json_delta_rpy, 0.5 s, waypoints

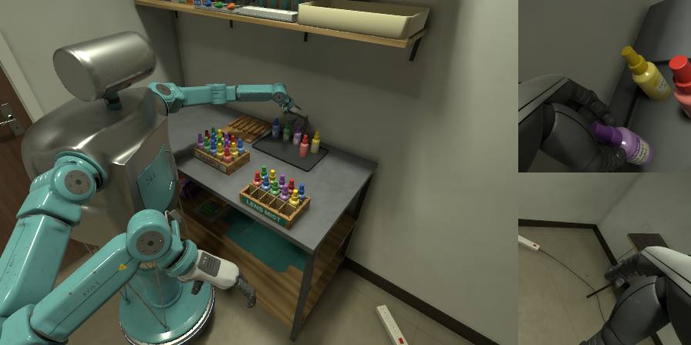R 439 -348 200, 0 0 -100, 100 0 0, 96, tips 15 -12 123, 21 106 124, 4 106 125. L 583 572 88, 0 0 -100, -92 -40 0, 26, tips 15 -26 124, 24 -68 125, 6 -67 125. Base. Camera 548 -621 752, -10 78 -62, 99 14 1

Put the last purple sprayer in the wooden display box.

{"right": {"position": {"x": -0.1, "y": 0.0, "z": 0.3}}, "left": {"position": {"x": 0.0, "y": 0.0, "z": -0.8}, "rotation": {"roll": 0.1, "pitch": 0.0, "yaw": -0.1}, "grip": 0.15, "thumb": {"thumb_x": 0.0, "thumb_y": -4.0, "thumb_z": 0.0}, "index": {"index_x": 0.2, "index_y": 6.4, "index_z": 0.3}, "middle": {"middle_x": 0.0, "middle_y": 7.2, "middle_z": 0.1}}}
